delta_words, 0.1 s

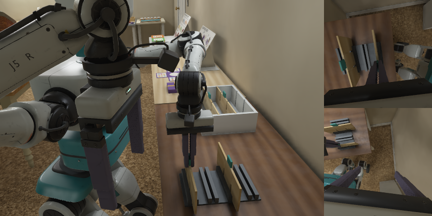R -79 286 333, 0 100 0, -23 0 -97, 128. L 59 490 599, 0 100 0, -100 0 -6, 5. Base. Camera 592, -2 45 89, 100 5 0

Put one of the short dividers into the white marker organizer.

R right 0 L right 1 up 32 away 1 tipaway 0 close 5 B500500500
